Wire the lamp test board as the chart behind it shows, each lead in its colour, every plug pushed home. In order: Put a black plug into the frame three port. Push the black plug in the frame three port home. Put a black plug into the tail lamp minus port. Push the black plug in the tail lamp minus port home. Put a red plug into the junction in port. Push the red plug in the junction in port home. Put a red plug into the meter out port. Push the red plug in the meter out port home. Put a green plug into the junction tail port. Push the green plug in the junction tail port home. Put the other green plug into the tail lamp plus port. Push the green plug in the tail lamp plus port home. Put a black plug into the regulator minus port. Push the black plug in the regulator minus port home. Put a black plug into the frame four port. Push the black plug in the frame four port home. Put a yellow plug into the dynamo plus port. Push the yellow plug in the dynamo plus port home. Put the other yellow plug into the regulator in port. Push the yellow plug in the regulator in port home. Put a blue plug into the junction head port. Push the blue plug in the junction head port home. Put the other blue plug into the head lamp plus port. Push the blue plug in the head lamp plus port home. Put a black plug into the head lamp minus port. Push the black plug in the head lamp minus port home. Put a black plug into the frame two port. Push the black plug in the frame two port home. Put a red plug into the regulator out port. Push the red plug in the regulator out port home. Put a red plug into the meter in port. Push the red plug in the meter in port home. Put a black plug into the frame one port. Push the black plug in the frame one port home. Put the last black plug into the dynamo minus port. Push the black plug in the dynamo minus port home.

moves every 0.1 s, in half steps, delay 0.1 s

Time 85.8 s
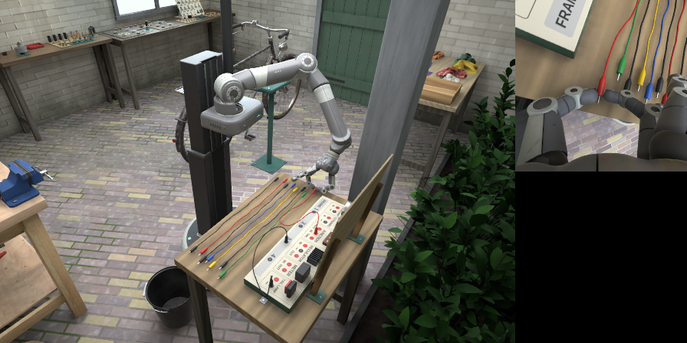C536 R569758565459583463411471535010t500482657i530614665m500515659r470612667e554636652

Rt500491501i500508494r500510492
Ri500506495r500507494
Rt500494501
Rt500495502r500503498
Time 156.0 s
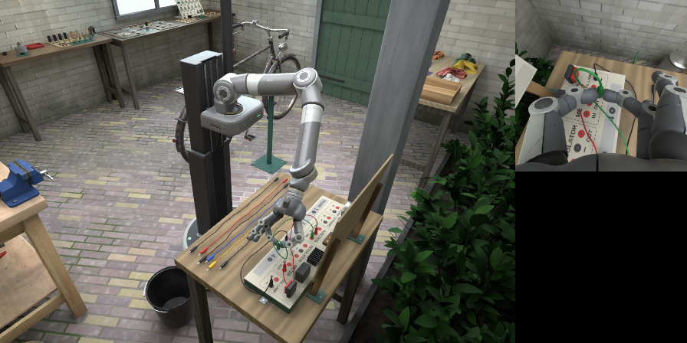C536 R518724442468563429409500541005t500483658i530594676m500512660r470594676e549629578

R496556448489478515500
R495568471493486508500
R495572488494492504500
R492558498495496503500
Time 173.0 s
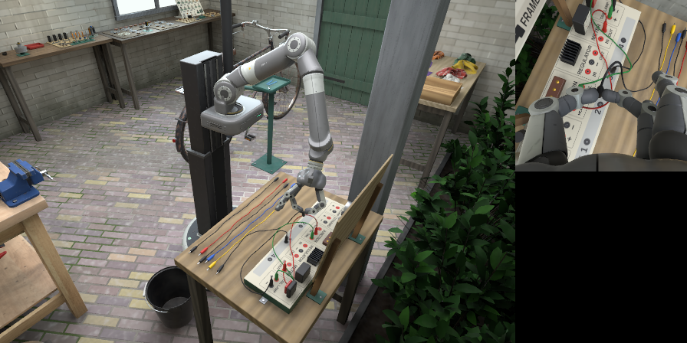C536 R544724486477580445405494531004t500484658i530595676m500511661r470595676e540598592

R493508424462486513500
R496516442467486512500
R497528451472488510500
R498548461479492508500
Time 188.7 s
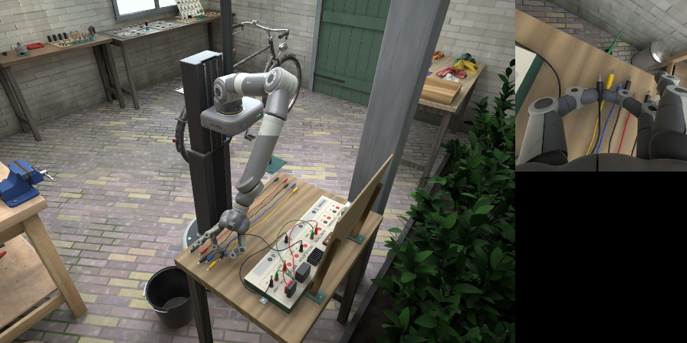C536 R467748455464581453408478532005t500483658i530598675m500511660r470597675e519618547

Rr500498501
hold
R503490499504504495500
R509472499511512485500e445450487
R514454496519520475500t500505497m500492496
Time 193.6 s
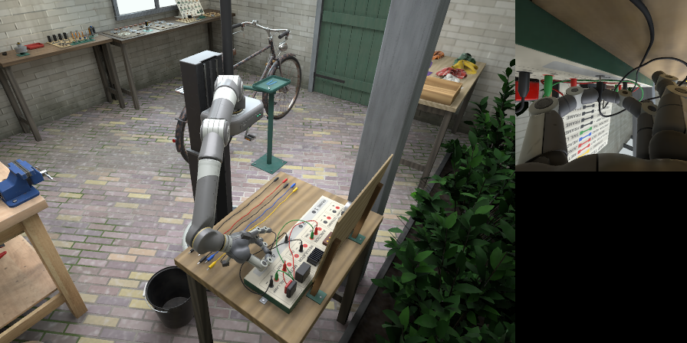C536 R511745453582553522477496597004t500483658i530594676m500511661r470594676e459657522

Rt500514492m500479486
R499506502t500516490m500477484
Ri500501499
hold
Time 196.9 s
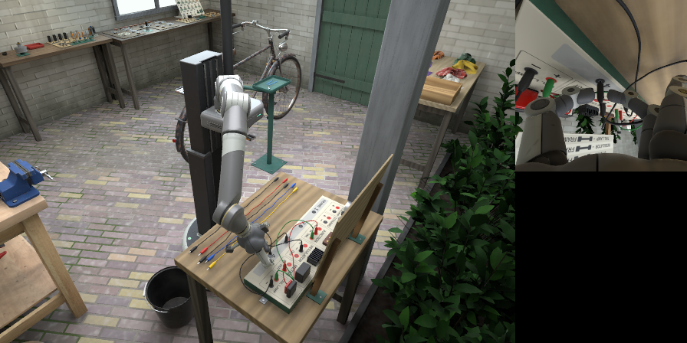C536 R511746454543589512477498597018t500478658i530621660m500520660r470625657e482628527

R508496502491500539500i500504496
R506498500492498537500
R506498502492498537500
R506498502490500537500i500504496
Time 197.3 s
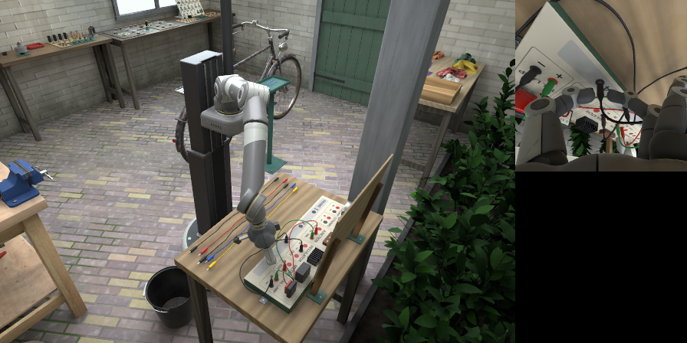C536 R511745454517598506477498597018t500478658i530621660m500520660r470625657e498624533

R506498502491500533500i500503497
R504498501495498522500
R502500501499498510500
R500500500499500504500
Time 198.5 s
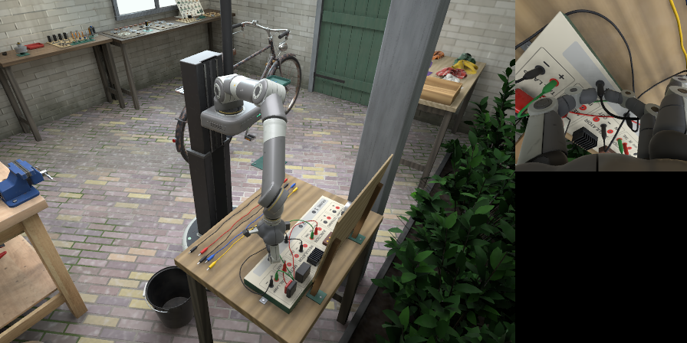C536 R512745454500600501477499597009t500483658i530619662m500514660r470625657e509625537

Rt500499500m500499500
Rt500507496i500503497m500488493r500497503
Rt500515491i500500499m500476485r500493506
Rt500520487i500496503m500469477r500493506
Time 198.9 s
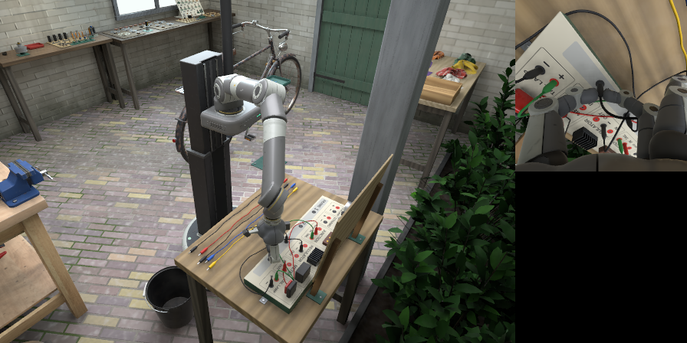C536 R512745454500600501477498597005t500484658i530618663m500512659r470623659e508625537

R500500500t500520487i500495504r500492506
R500502500i500496503m500469477r500492506
R500508500t500521486i500497502r500492506
R500512500r500492505
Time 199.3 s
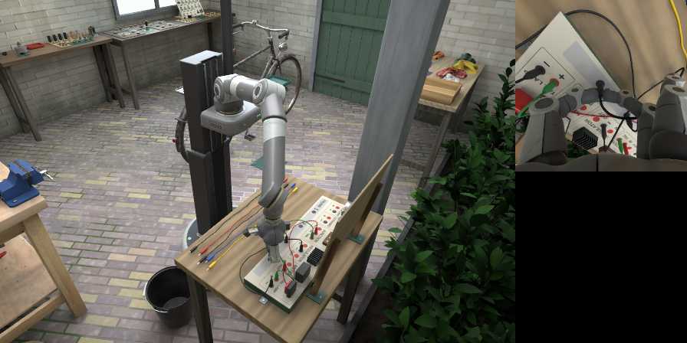C536 R512745454500600501477499597005t500484658i530610669m500512660r470614665e508625537

R499518502i500499501r500492505
R499526502r500492505
R499530502r500492505
R499534504r500492504
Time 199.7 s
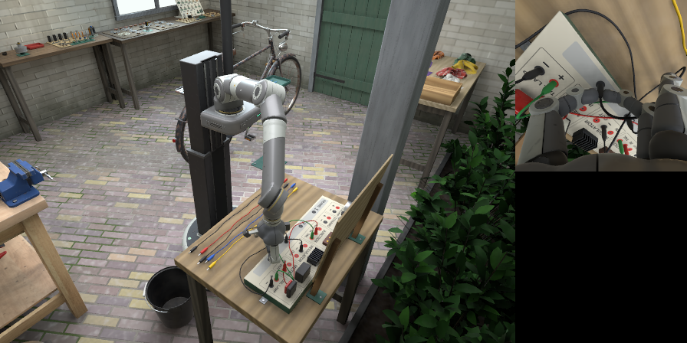C536 R512746454500600501477499597005t500484658i530608670m500512660r470603672e509626537

R497530503
R499528504
Rt500520487r500496502
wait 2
R499522504t500518489i500501499m500471481r500502499
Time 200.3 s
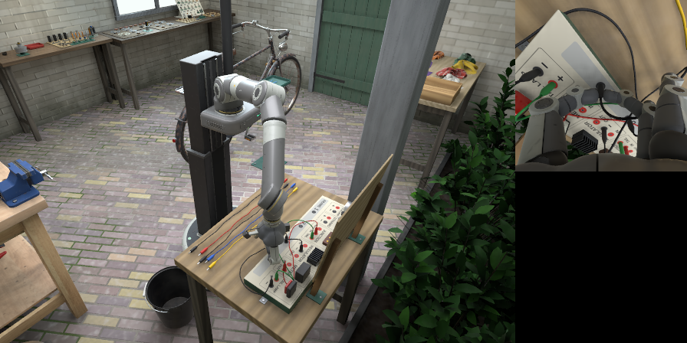C536 R512747453500600501477499597005t500484657i530608670m500513659r470595676e508627537

R499516504500500500500t500509494i500508494m500484490r500514492
R499508502t500498499m500501498r500517491
R497498501t500494501i500511492m500507501r500525483
R484478497t500493501i500510491m500509501r500517488
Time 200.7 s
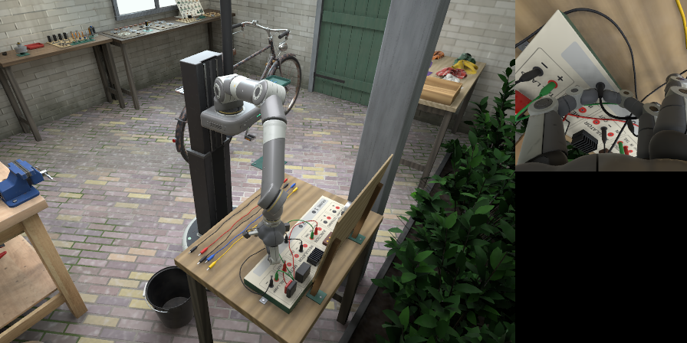C536 R512747454500600501477500597008t500482657i530616664m500514658r470612667e509626537

R470456495t500493501i500509492m500509502r500512490e481468500
R473434493499496504500t500497501i500506495m500503501r500506495e485456508
R482424496498492508500
R473422500498484514500t500501500
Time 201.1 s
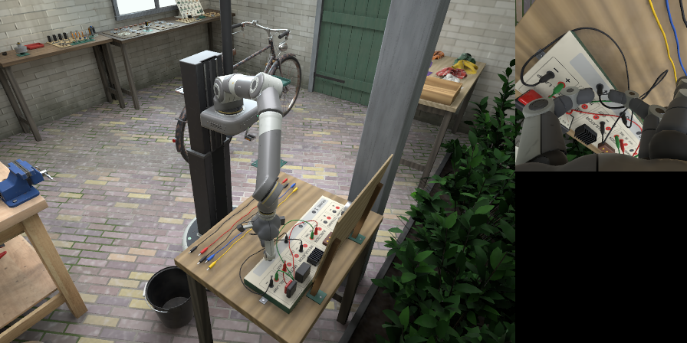C536 R507736452498600500475500597021t500477658i530625657m500521660r470624657e506619538

R451432501497476522500t500499500m500501500
R420466499495470530500t500499500m500501500
R402502498493466534500t500499500
R393524499493464535500
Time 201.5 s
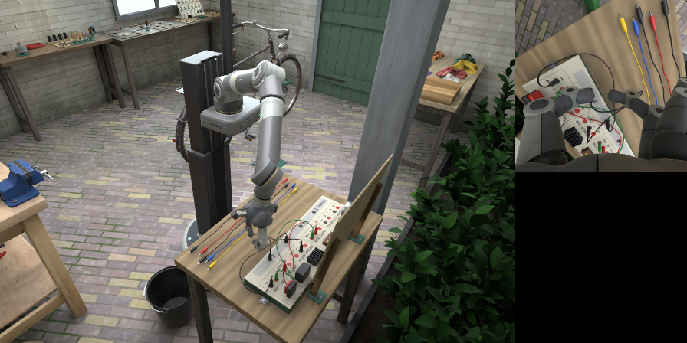C536 R493725452481598494457497590021t500477658i530625657m500521660r470625657e508611543

R391530500492462537500
R403538502493466534500
R420550501495470530500
R437562501494474525500
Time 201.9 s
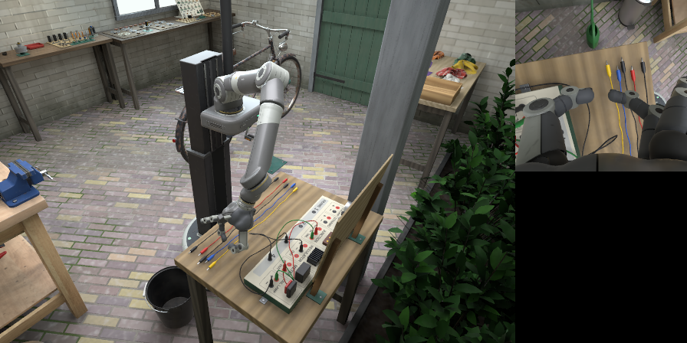C536 R468734452460589480434487574022t500476658i530625657m500521660r470625657e512614544

R449570500493480523500
R461570502494482519500
R470564501495484515500
R480542502497490510500
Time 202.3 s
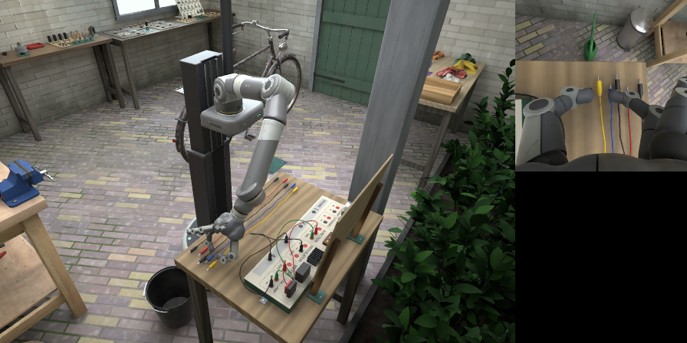C536 R459748451451582470427480565022t500476658i530625657m500521660r470625657e518626542

R491518501
hold
R500502500
hold
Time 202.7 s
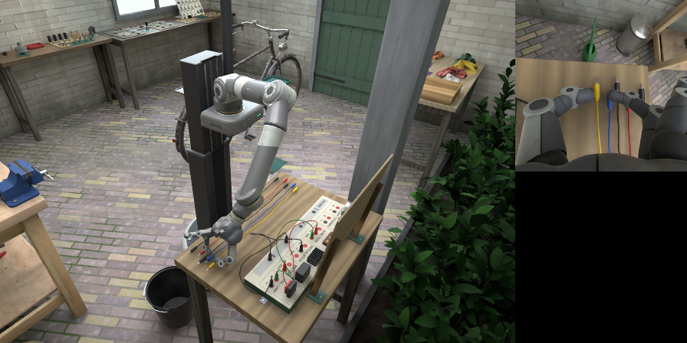C536 R458750452450581469426479564022t500476658i530625657m500521660r470625657e518628542

hold
R502518501499500502500e497512495
R502538501e499530491
R500542500e502536492
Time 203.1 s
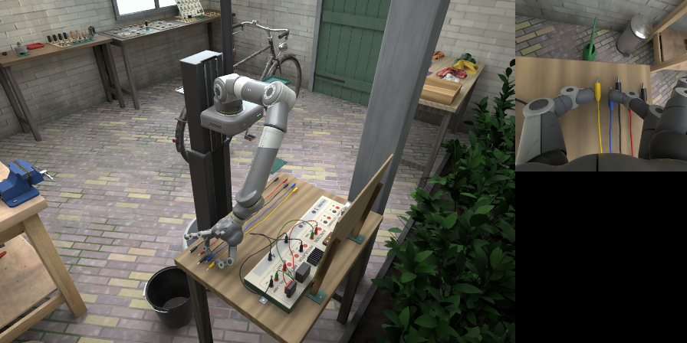C536 R458754452450581469426478564022t500476658i530625657m500521660r470625657e518632541

R498534499
R500518500
hold
Rt500505501m500495500
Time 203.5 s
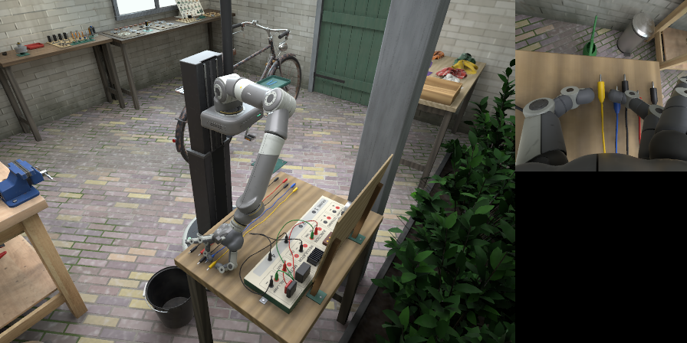C536 R458758451450581469426479564021t500477657i530625657m500521660r470625657e519635541

hold
Rm500495500
Rt500504500m500495499
Rm500495500
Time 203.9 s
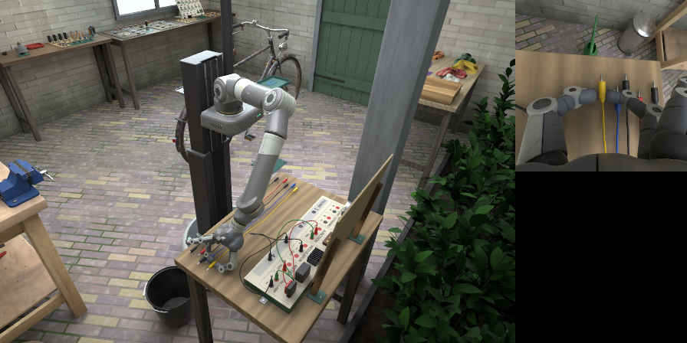C536 R458758451450581468426479564011t500481658i530625657m500516660r470625657e519635541

Rt500503500m500495500
Rt500504500m500495500
Rt500504500m500495500
Rt500499500m500499499
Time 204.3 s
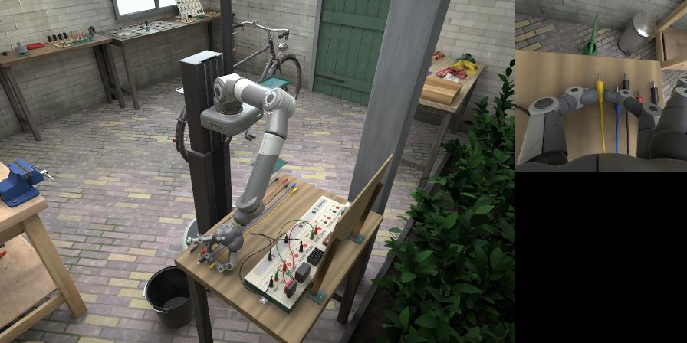C536 R458759451450581469426479564005t500484658i530625657m500512661r470625657e519635541

Rt500502498i500498502m500493496r500498502
R497504501502500501500t500506496i500494505m500488492r500494505
Rt500509495i500491508m500485490r500492506
R499496502i500492507r500492506
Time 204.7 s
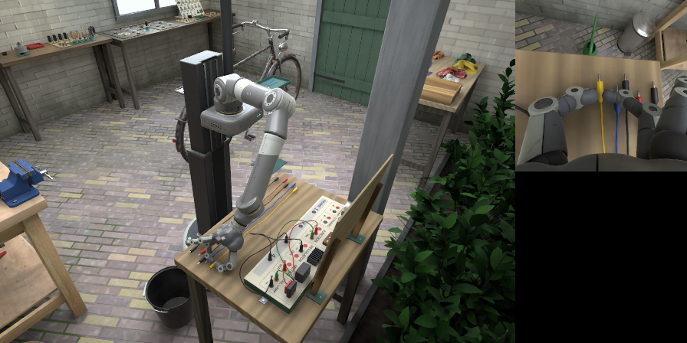C536 R458759451450581469426479564005t500483657i530621660m500512660r470621660e518635540

R499486504i500492506m500484490r500492506
R504474508t500508496i500492506m500486493r500492505
R512466516t500505497i500493505m500491495r500492505
R518462523m500493496r500492505
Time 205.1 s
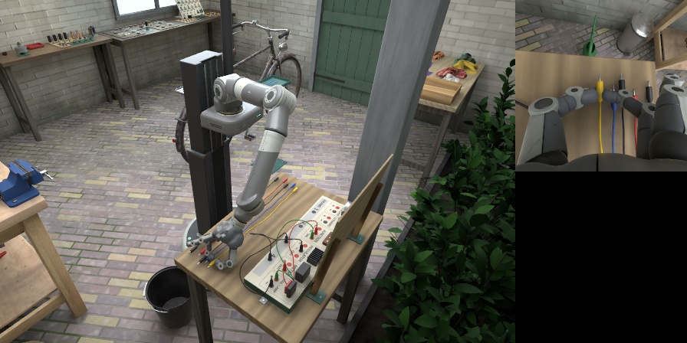C536 R459754453450581469426478564005t500483658i530609670m500511660r470610668e520631543

R519464525t500505497m500493496r500492505
R514472521r500492505
R508486513r500492504
R503494503r500492504
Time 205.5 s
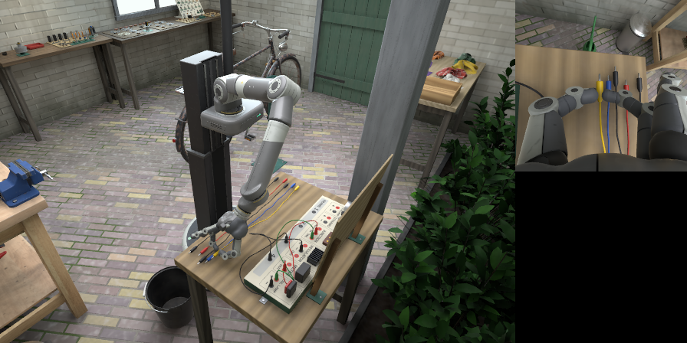C536 R462748458450581469426478564005t500483658i530607671m500511660r470602673e523625546

hold
hold
hold
R509466505505504491500
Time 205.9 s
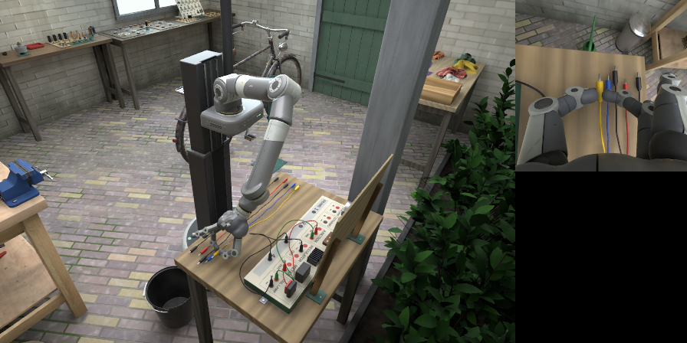C536 R462748458450581469426478564005t500483658i530606671m500511660r470596676e523625547

R523432512511510480500
R544412519516514471500m500492496r500499500
R566412530522518465500t500506496m500491495
R591436538522520463500t500507496m500489494e438424509
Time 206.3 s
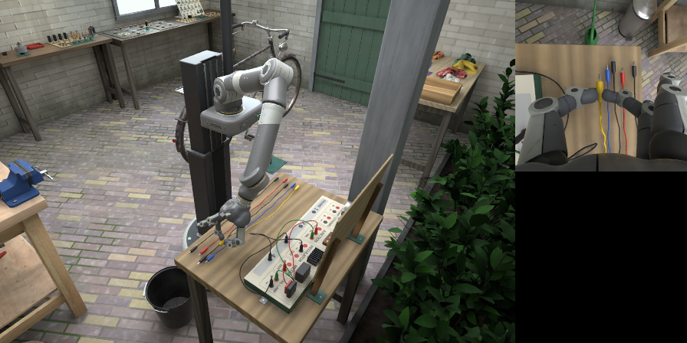C536 R472731462464592483429485569005t500483658i530606671m500511660r470594676e512605549

R605466545522518463500t500508495m500488493e454452506
R612484549522518463500t500509495m500486492
R616490550522518463500t500510494m500485491
R616494552522518463500
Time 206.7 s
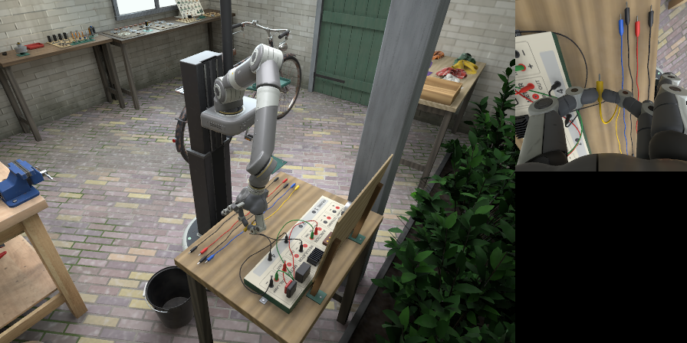C536 R496727473489599501436492577005t500483658i530606671m500511660r470594676e505597550

R614494552522518463500
R614496552522518463500
R616496552522518463500
R615496554521518463500e478498489
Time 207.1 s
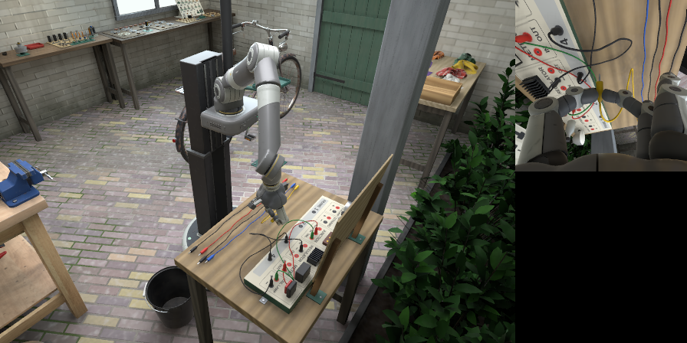C536 R522725485516597517446494584005t500483658i530606671m500511660r470594676e502596550

R613496553521518463500e478500489
R613494553521518463500e483506486
R615496554521516463500e488510486
R615496554521518463500e490514484
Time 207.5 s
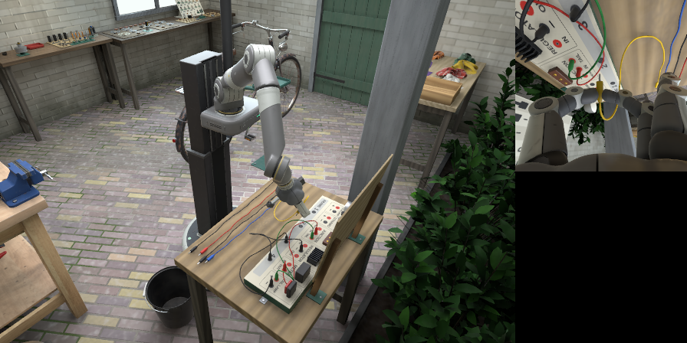C536 R547724497543586527455495589005t500483658i530606671m500511660r470594676e499597548

R613500553522518463500e492520480
R605510551521518463500e490530474
R591524544519518466500e488542467
R564544531514512475500e495554465
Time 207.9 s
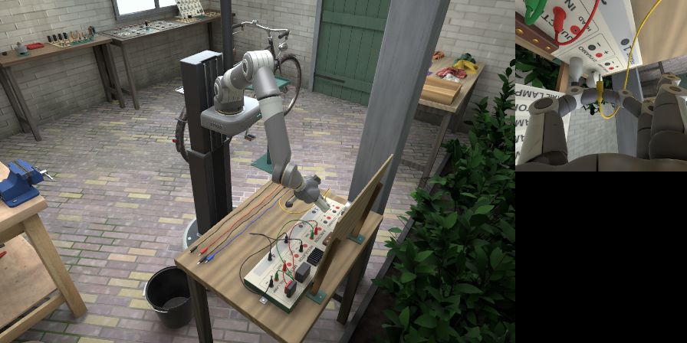C536 R571726508567567531466490593005t500483658i530606671m500511660r470594676e498603543

R537560516507508483500e501560465
R518566508e500558468
R505562504502504494500e497554472
R500542500
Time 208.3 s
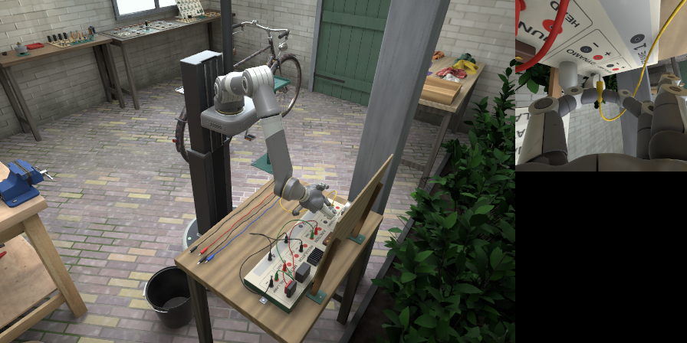C536 R576739510573561531468489594005t500483658i530606671m500511660r470594676e498615536

R500518500
R499504502500500500500t500509495m500487493
R499500502t500506496i500501499m500492496r500499501
Rt500505497m500493497
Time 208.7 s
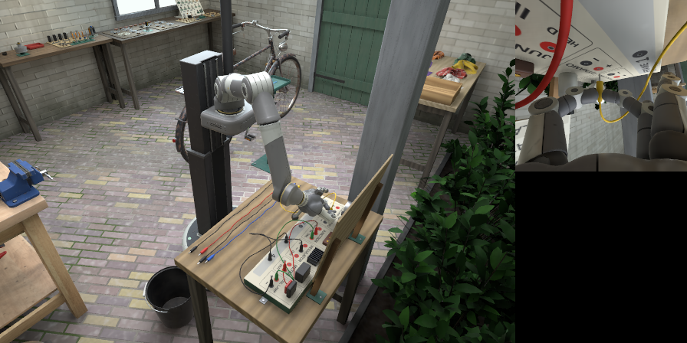C536 R576742511574560531469489594005t500483658i530606672m500511660r470594676e498617535

hold
hold
Rr500501500
hold
